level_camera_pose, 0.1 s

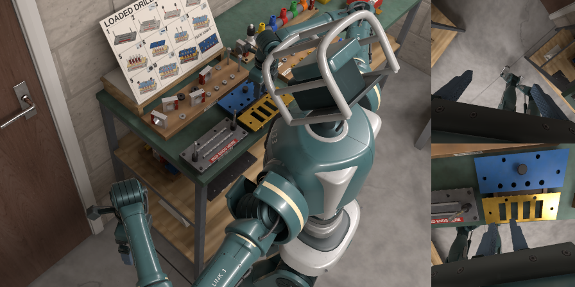R 193 1153 1110, -1 100 -1, 57 1 82, 25. L -154 1100 544, 0 100 0, 19 0 98, 110. Base. Camera 1286, 3 79 61, 100 -4 0
R548788528499600499557501582025 L462775386500600500519500598110 B500500500

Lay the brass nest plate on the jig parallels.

R556794533500600500564500577025 L461775386
